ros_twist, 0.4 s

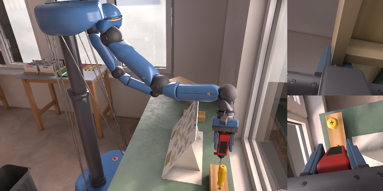R 313 -826 1043, -22 -27 -94, -76 65 -1, 46. L 646 -16 933, 100 8 0, 0 0 -100, 19. Base. Camera -248 -1307 1648, 37 81 -46, 90 -44 -6

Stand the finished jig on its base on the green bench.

right_twist: {linear: {x: 0.000, y: 0.000, z: -0.065}, angular: {x: 0.00, y: 0.00, z: 0.00}}
right_gripper: {position: 0.036}
left_twist: {linear: {x: 0.000, y: 0.000, z: 0.000}, angular: {x: 0.00, y: 0.00, z: 0.00}}
left_gripper: {position: 0.000}
cmd_vel: {linear: {x: 0.000, y: 0.000}, angular: {z: 0.000}}
